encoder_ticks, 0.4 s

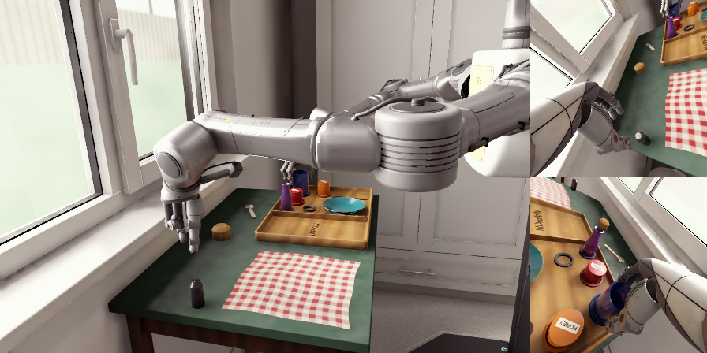R joints 48 70 -64 115 61 -42 22, 625 -265 822, 0 0 -100, 77 64 0, 64, tips 12 11 134, 26 91 135, 7 90 136, -11 46 62. L joints 57 71 -52 80 106 -59 -35, 711 430 902, 0 -1 -100, -65 76 -1, 42, tips 14 -22 134, 26 -80 135, 6 -80 135, -11 -43 72. Torso joints 659. Base. Camera 358 1071 1242, 27 -92 -29, -96 -27 -5
2598,2848,1324,3357,2745,1565,2302,64,12,11,134,26,91,135,7,90,136,-11,46,62,2696,2852,1456,2961,3257,1380,1645,42,14,-22,134,26,-80,135,6,-80,135,-11,-43,72,659,0,0,2048

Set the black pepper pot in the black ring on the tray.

2612,2858,1330,3368,2763,1554,2302,66,12,11,134,26,91,135,7,91,136,-11,43,70,2695,2849,1437,2955,3263,1399,1634,42,14,-22,134,26,-80,135,6,-81,135,-11,-43,72,659,0,0,2048
